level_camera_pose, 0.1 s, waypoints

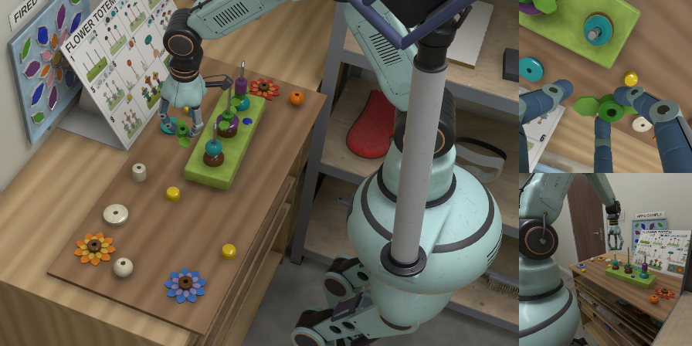R -73 1196 1201, 0 100 0, -33 0 -94, 42, tips 0 -45 147, 19 7 150, -19 7 150. Base. Camera 1378, 6 74 67, 100 -8 0
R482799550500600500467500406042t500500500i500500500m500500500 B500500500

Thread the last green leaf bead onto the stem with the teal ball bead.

R500793557500600500426500433027i486499496m512499496
